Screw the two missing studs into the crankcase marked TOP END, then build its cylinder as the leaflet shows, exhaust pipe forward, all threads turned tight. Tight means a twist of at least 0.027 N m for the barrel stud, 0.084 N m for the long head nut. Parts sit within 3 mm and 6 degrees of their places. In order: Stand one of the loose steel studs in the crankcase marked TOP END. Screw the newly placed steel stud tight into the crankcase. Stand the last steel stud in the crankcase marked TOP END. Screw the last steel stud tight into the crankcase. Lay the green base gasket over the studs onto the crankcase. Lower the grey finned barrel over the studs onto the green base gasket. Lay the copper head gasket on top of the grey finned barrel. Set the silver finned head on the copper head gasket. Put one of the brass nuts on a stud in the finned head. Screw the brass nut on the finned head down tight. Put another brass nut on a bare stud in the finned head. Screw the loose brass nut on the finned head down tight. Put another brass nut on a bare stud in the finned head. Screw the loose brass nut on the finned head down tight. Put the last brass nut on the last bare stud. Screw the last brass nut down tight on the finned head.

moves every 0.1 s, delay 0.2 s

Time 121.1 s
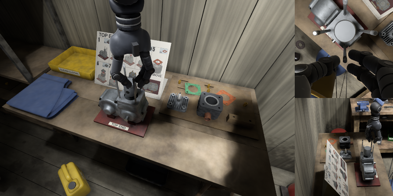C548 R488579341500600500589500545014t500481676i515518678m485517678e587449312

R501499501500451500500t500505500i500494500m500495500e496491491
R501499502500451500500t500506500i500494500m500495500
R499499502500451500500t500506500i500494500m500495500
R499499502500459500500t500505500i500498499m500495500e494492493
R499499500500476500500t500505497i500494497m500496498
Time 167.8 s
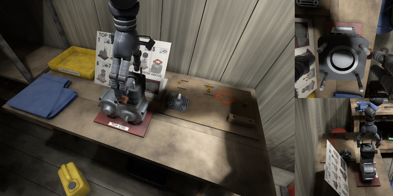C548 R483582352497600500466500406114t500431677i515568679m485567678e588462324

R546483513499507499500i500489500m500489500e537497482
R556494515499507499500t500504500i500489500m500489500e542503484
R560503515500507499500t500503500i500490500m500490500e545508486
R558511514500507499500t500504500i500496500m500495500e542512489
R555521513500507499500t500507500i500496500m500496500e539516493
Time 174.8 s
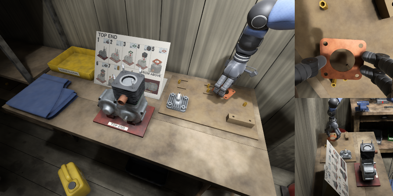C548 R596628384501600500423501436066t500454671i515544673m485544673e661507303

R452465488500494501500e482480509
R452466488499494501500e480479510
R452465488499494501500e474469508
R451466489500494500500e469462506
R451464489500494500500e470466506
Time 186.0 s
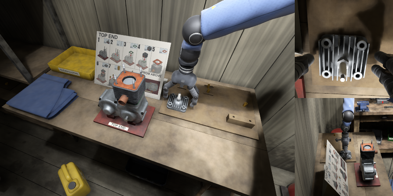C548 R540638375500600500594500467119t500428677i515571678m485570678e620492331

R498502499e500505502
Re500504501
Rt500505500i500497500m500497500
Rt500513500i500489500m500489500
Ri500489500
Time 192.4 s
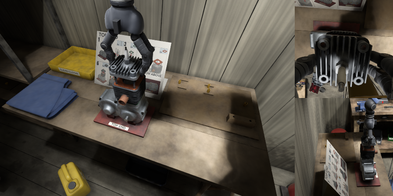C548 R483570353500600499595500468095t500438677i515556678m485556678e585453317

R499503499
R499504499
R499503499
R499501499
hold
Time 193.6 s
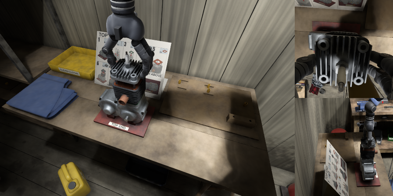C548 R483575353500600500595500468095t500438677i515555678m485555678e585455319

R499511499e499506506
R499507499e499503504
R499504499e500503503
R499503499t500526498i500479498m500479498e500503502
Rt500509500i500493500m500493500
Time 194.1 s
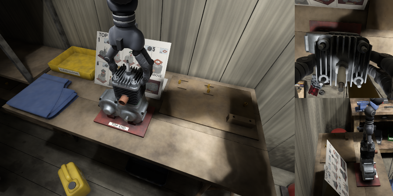C548 R483582353500600500595500468095t500438677i515555678m485555678e584459322

Rt500499500i500501500m500501500
Rt500498500i500502500m500502500
Rt500497500i500503500m500503500
Rt500497500i500504500m500504500
Rt500492500i500511500m500511500
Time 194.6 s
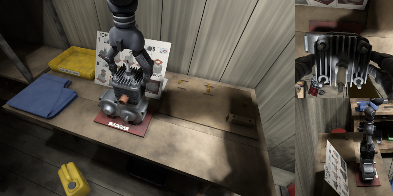C548 R483583354500600500595500468100t500435676i515558678m485557678e584459323

Rt500495500
Rt500498500i500507500m500507500
hold
hold
Rt500501500
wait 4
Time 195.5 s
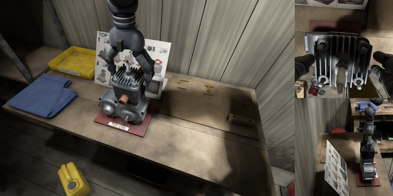C548 R483583353500600500595500468114t500431676i515568678m485568678e584459323

R498485499
R498470499
R499462499
R499463499
R499468499
R498474499
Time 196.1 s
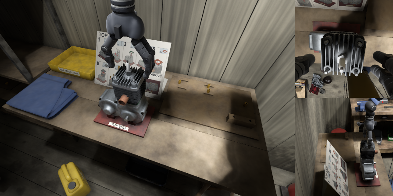C548 R483572353500600500595500468114t500431676i515568678m485568678e585455318

R498482500e498491491
R498487500
hold
hold
R499499499
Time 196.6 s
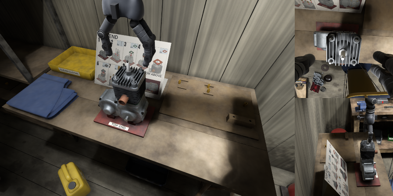C548 R483561354500600500595500468114t500431676i515568678m485568678e585449312

hold
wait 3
R498499498
hold
hold
hold
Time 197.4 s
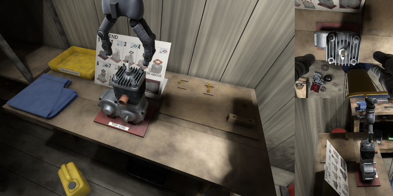C548 R483561353500600500595500467114t500431676i515568678m485568678e585449312

Rt500499500i500501500m500501500
Rt500493502i500507501m500507501
Rt500485502i500513501m500515501
Rt500481500i500517500m500518500
Rt500488500i500512500m500512500
Rt500494499i500510499m500509499
Rt500496499
hold
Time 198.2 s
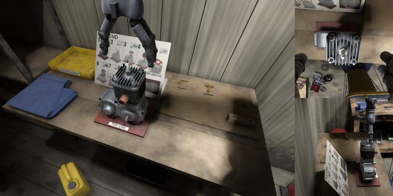C548 R483561353500600500595500468151t500412677i515585679m485586679e585449312

hold
R505497505t500510500i500491500m500491500
R513494511t500513500i500488500m500487500
R519495517t500512500i500488500m500488500
R521499520500499500500t500508500i500489500m500489500
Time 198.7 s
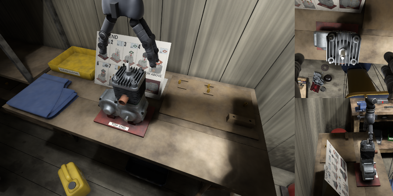C548 R484561354500600500595500468152t500410677i515589678m485589678e586449312

R522502522t500507500i500489500m500489500
R523504522t500506500i500489500m500489500
R523504521t500506500i500489500m500489500
R524504522501499499500t500506500i500489500m500489500e509503499
R524504521t500507500i500489500m500488500e508502499
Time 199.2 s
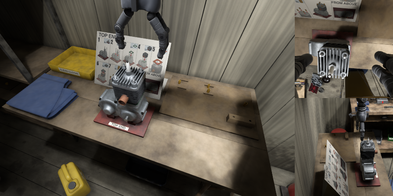C548 R495561365499600499595500468120t500427677i515569678m485569678e592450311

R524504522t500508500i500489500m500488500e508503501
R524504522500499500500t500508500i500489500m500488500e509505502
R523504522t500509500i500488500m500488500
R524504522t500509500i500488500m500488500
R524504522501499499500t500509500i500488500m500488500
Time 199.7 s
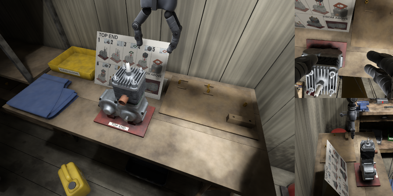C548 R508563377500600499595500470094t500437677i515553678m485553678e597452311

R524504522t500509500i500488500m500488500
R523504521t500510500i500488500m500488500
R523503522t500511500i500488500m500488500
R524504522501499499500t500512500i500487500m500488500
R524504522t500512500i500494500m500494500
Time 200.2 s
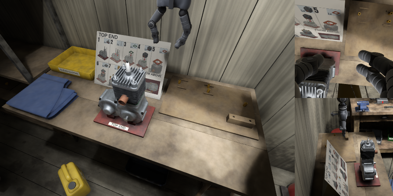C548 R521566389500600499596500471063t500450677i515536678m485535678e601454312

R524504521t500513500i500494500m500494500
R523503522t500513500i500496500
R524504522501499500500t500502499i500498499m500498499e500505505
R523504522t500508497i500492498m500493498e500505505
R523504521501499499500t500505500i500499500m500499500
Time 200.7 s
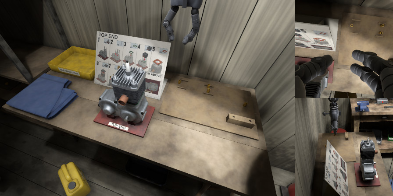C548 R534568401500600500596500472033t500468677i515524678m485524678e603457314

R522508520t500508498i500496499m500496499
R518515517t500513496i500492497m500492497
R512534511500499500500t500501501i500502501m500502501
R504552503t500498502i500504501
R500562500
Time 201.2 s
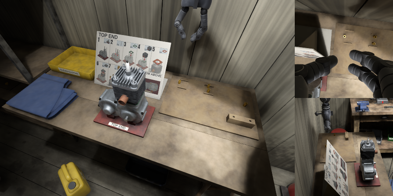C548 R546573412500600500596500474018t500478675i515519677m485518677e603461317

R499563499
R499563499
R498561498m500501500
R499556498e512544521
R499550499e512543519
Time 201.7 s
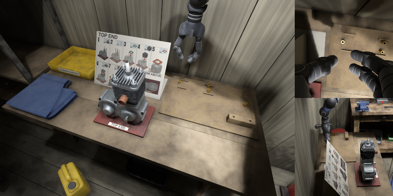C548 R548604413500600499597500475023t500476677i515522678m485522678e608477327

R500541499
R498533499
R498522499
R499514499
hold
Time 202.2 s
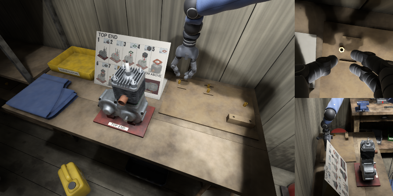C548 R548629413500600499597500475023t500476677i515522678m485523678e612494336

R499501499
hold
hold
R497501499501501499500
R495504498
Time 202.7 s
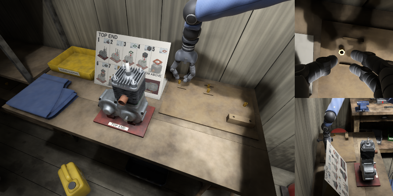C548 R548633413500600500597500475023t500476677i515522678m485523678e612497337

R496510498
R498515499
R499514499
R499509499
R499505499
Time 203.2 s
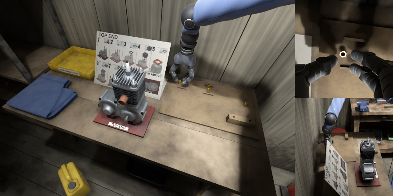C548 R547638412501600500597499474023t500476677i515522678m485523678e612500338

R499503499t500504500i500496500m500495500
R498500502t500505500m500494500
R498499504t500505500i500496500
R498499504t500505500i500495500m500494500
Rt500505500m500494500
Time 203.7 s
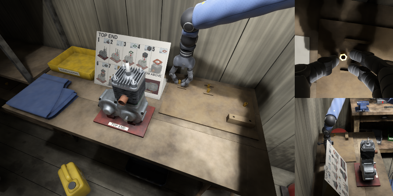C548 R546641413501600501597500474016t500480677i515520678m485519678e611502339

Rt500505500i500496500m500494500
R499497499t500505500i500495500m500494499
R499494499t500501500i500500501m500494500
R498491499t500502499i500498499m500498499
R498487499t500506497i500495497m500496498
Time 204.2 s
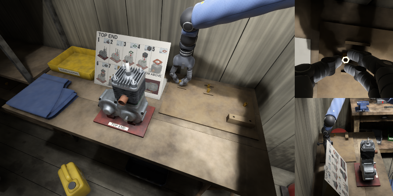C548 R546640414501600501597500474004t500486677i515515679m485511678e611502340

R499485499t500511495i500491496m500494496
R499484499i500491496
R499485499i500490496m500495498
R498488500
R499493500i500489496
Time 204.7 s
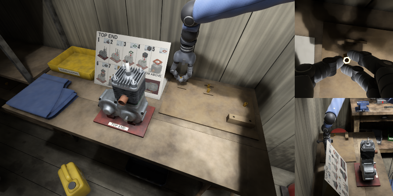C548 R546634414501600501597500474000t500489675i515516678m485504675e611499338

R499497499
hold
hold
hold
R498488499
R497475498e496486495
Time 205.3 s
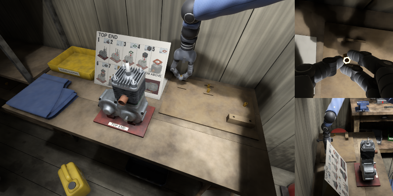C548 R546632414501600501597500474000t500489675i515516678m485503675e611497337

R496459497
R496448497
R496440497
R496439496499500500500
R492439493
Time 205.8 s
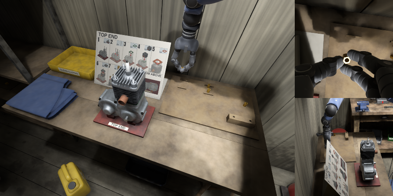C548 R545614413501600501597500474000t500489675i515516678m485503675e610488333

R487443488e490469484
R475455475
R464468464
R458478458
R458479457499501500500
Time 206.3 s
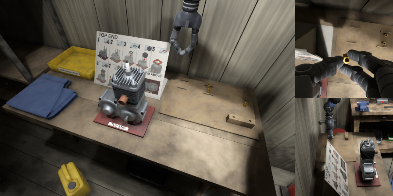C548 R538587405501600501597500474000t500489675i515516678m485503675e608471323

R458480457
R457479456e489486494
R456479456e487486494
R456479456e486487494
R458480457e486490496
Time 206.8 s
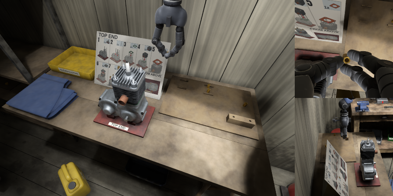C548 R517577383501600501596499473000t500489675i515516678m485503675e604463319

R459479458e485489496
R463478462t500507497i500488495e486489496
R468480467498500501500e487490496
R475487475e490495499
R483497483
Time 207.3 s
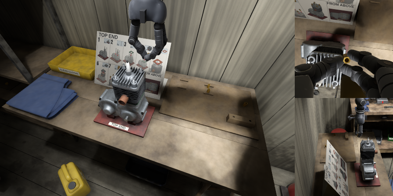C548 R498566363501600501596499473000t500489675i515515678m485503675e596455315

R491506491
R496510496
R498507499
hold
hold
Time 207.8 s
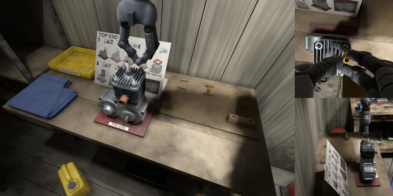C548 R492567357500600499596499473000t500489675i515515678m485503675e593455316

hold
R500501503501501500500
R501504507
R501506505
R499506502
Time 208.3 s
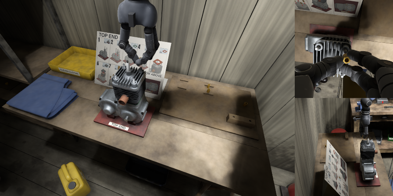C548 R492568358500600500596500472000t500489675i515515678m485503675e593455316

R498504499
R498502499
hold
R499500499
hold
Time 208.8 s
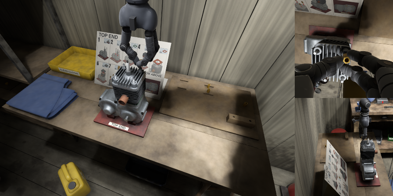C548 R492570359500600500596500472000t500489675i515515678m485503675e593457318

hold
Rt500509497i500486495m500497499
R499500499t500510496i500485494m500496498
R499502499
R499504499t500511496i500485494
R498505499
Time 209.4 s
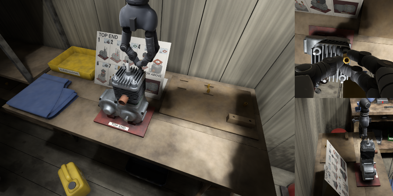C548 R493571359500600500596500472000t500489676i515515678m485502675e593457318

R498506499
R499505498
R499505498500501499500
R499502499500509499500t500512494i500491497m500495498
R498502499500518500500
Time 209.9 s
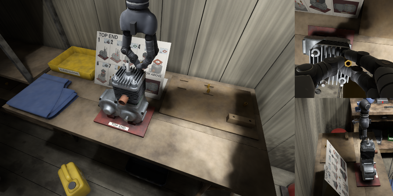C548 R493573359500600500596500472000t500491675i515510676m485502675e593458319

R498502499500526500500e503508506
R499501500500531500500
R499501500500534500500
R499501499499534500500
R499501499499534500500e503509507
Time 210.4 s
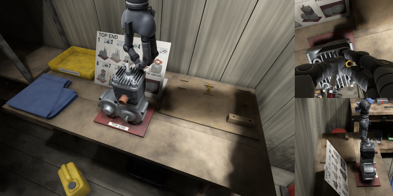C548 R492573359500600501577500437000t500492675i515510676m485503675e593461321

R500501500500534500500e499498499
R499500499500533500500e496492494
R499500498500530500500t500510495i500492497m500495498
R499500499500522500500t500505497i500496498m500501500
R499500499499515500500t500495500i500504500m500510502
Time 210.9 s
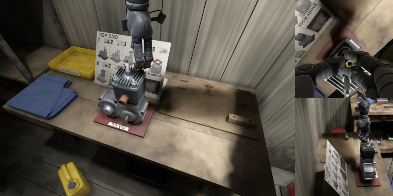C548 R493573360500600500529500404000t500492675i515510676m485503675e594461322

Rt500488502i500509502m500516503
R498499498500502500500t500487502i500510502m500516503
Rt500490502i500510502m500514502
Rt500496501m500510502
Ri500504500m500507501
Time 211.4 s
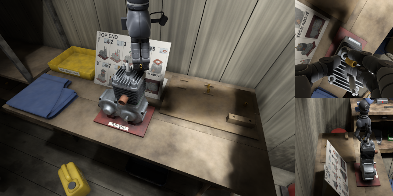C548 R493574359500600500511500401014t500481676i515518678m485516677e594463322

Ri500501500
Ri500499500
R499499499500497499500i500498500m500501500
R500499499500486499500i500497500m500499500e498495496
R500499499500473500500i500496500
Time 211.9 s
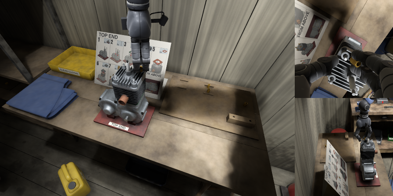C548 R493574360500600500511500401022t500479677i515524679m485524678e595463322

R501498500500463500500m500498500
R502498501501457500500i500497499m500498500e499490492
R501499502501455500500i500497499m500498500
R499499501500455500500m500498500
R498499501500456500500e494490492
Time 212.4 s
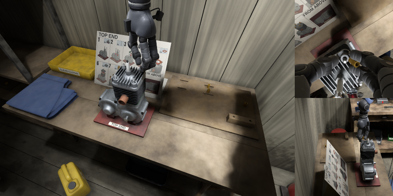C548 R494574360501600500564500423019t500479677i515520678m485521678e593459319

R496498501500456500500t500506500i500494500m500494500
R496498500500458500500i500495500
R496499499500463500500t500506500i500495500m500494500
R497499499501472500500t500506500i500495500m500494500
R499499499501488500500t500506500i500495500m500494500
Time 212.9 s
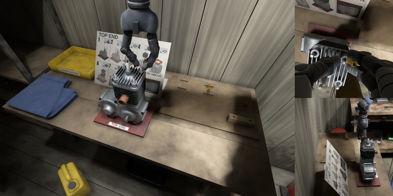C548 R493573361501600500600499490009t500483677i515515678m485516678e590453315

R500499499500512500500t500506500i500495500m500494500e503503502
R501499499500533500500t500505500i500495500m500494500
R501499499500545500500t500504498i500497499m500496498
R501500498500548500500t500505497i500496498m500495497e510513510
R501500498500550500500t500506497i500495498m500494497
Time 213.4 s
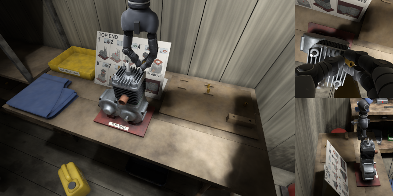C548 R494573361501600500598499478000t500490677i515509678m485510679e590453315

R501499497500551500500t500506498
R501500496499550500500e509514510
R501500496499551500500t500506498i500495498m500494498e507512509
R500500496500550500500e506512508
R499500496500551500500t500507497i500494498m500494498e506513509
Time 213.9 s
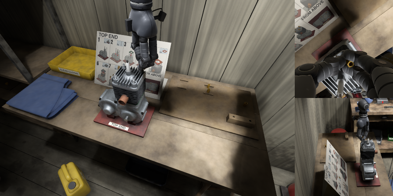C548 R495574360500600500543500410000t500492676i515507678m485507678e595459319

R499499496500549500500t500506497i500495498m500495498e505512508
R499499497500539500500t500502499i500498499m500498499e500502502
R498500498500526500500t500499500i500501500m500501500e496492494
R498499499500514500500t500497500i500503500m500502500
Rt500496500i500504500m500503500
